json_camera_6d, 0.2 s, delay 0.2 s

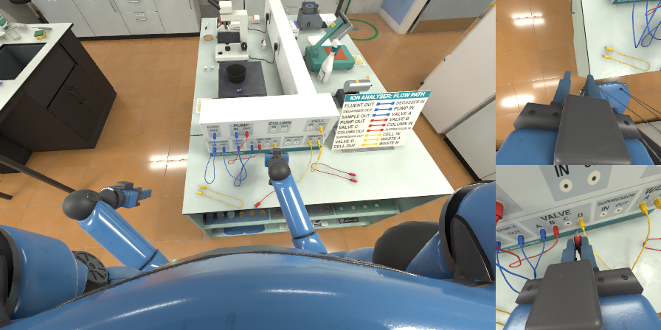R 123 -56 853, 6 -36 93, 100 1 -6, 14. L -386 101 685, 11 1 99, 97 19 -11, 30. Base. Camera 1669, 0 -50 -87
{"right": {"position": [0.123, -0.056, 0.853], "rotation": [-0.015, -0.932, -0.362, 0.998, 0.007, -0.060], "gripper": 0.014}, "left": {"position": [-0.386, 0.101, 0.685], "rotation": [0.195, -0.981, -0.010, 0.975, 0.195, -0.108], "gripper": 0.030}, "base": [0.000, 0.000, 0.000]}

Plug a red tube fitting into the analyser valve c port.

{"right": {"position": [0.105, -0.071, 0.932], "rotation": [-0.060, -0.994, -0.089, 0.998, -0.063, 0.031], "gripper": 0.000}, "left": {"position": [-0.386, 0.101, 0.685], "rotation": [0.195, -0.981, -0.010, 0.975, 0.195, -0.108], "gripper": 0.030}, "base": [0.000, 0.000, 0.000]}
